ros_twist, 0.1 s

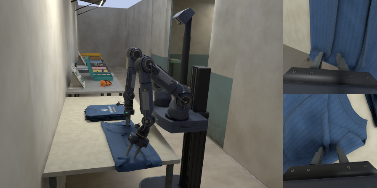R 345 -128 37, 0 0 -100, -43 -90 0, 40. L 410 336 37, 42 0 -91, -91 -5 -42, 40. Base. Camera 651 1474 706, -24 -94 -26, -97 23 4

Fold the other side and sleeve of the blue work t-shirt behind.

right_twist: {linear: {x: 0.000, y: 0.003, z: 0.100}, angular: {x: 0.00, y: 0.00, z: 0.00}}
right_gripper: {position: 0.040}
left_twist: {linear: {x: -0.010, y: -0.019, z: 0.061}, angular: {x: -0.09, y: 0.51, z: 0.00}}
left_gripper: {position: 0.040}
cmd_vel: {linear: {x: 0.000, y: 0.000}, angular: {z: 0.00}}
